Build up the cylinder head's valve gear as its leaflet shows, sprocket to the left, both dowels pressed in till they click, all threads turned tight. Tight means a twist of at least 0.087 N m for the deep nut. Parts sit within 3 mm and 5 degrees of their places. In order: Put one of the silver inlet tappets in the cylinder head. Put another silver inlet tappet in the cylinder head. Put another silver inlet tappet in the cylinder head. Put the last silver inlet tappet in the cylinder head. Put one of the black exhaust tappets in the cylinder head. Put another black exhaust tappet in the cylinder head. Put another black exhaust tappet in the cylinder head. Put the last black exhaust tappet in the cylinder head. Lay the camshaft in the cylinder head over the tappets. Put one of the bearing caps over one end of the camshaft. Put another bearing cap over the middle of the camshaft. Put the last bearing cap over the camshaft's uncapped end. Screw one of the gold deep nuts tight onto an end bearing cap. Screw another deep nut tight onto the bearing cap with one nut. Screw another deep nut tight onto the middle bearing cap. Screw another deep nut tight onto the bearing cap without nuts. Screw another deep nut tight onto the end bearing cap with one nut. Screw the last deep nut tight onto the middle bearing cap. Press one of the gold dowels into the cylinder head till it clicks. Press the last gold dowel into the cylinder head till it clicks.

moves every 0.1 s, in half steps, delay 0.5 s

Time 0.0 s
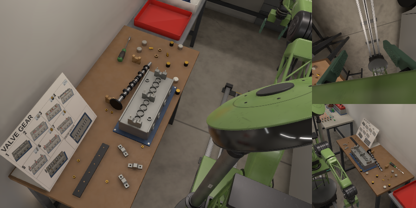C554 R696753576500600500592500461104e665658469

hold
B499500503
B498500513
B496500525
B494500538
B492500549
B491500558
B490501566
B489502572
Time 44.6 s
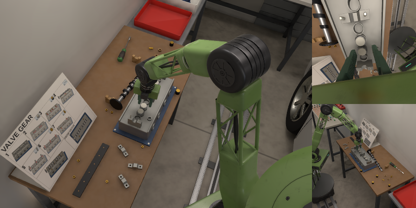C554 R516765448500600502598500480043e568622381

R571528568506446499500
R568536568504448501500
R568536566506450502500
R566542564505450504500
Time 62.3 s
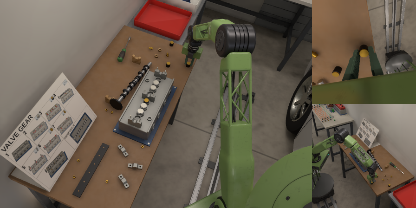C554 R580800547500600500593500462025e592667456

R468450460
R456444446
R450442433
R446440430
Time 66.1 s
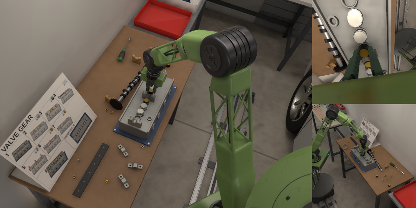C554 R521776471500600500593500462025e563631401

R500500500
hold
R500500500500500500510
R500498500500500500509
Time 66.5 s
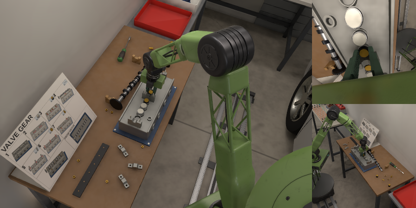C554 R521779471500600500593500462025e562632402

hold
hold
hold
hold
hold
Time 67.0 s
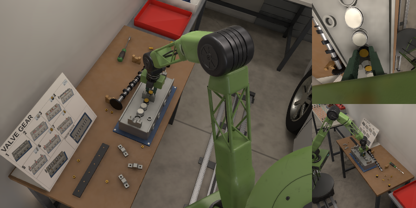C554 R521779471500600500593500462034e562632402

R500496500
R500492500
R498480499
R498470499500500500509
R500454500
R502444504
R510444523
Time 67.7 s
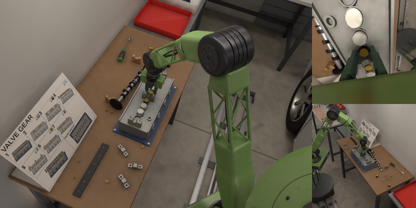C554 R521778471500600500593500462034e563632402

R519454548
R528474572
R533490584
R536500594
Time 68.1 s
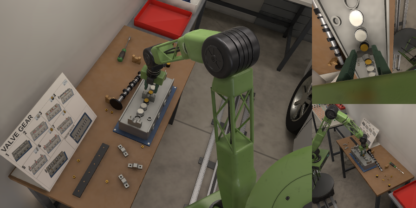C554 R521768471500600500593500462043e565629397

R539502596
R541502598
R538504598
R536514597
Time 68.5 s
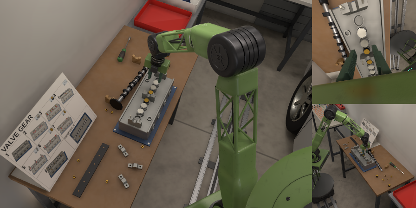C554 R526762485500600500593500462043e569631402

R536528594
R534546587
R531560580
R529566576
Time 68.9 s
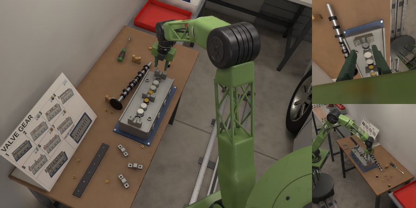C554 R534762506500600499593500462043e571638416

R529566573
R527560566
R524554557
R517540544
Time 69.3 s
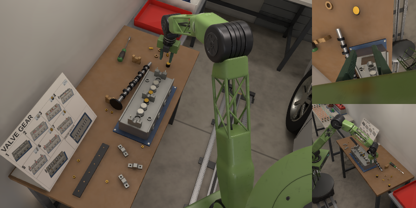C554 R543773528500600499593500462043e573648432

R511528531
R506516518
R503508510
hold
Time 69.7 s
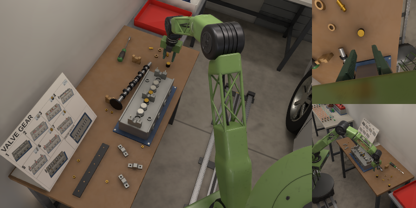C554 R548784540500600499593500462043e574660446

hold
hold
R500500500
hold
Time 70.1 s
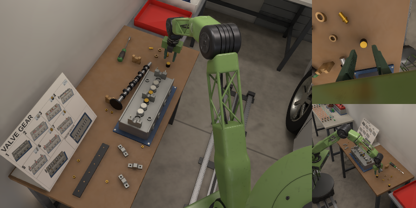C554 R549788545500600500593500462043e575664450

hold
R500512500
R500526500
R500540500
R500544500
R500540500
R500530500500500500471
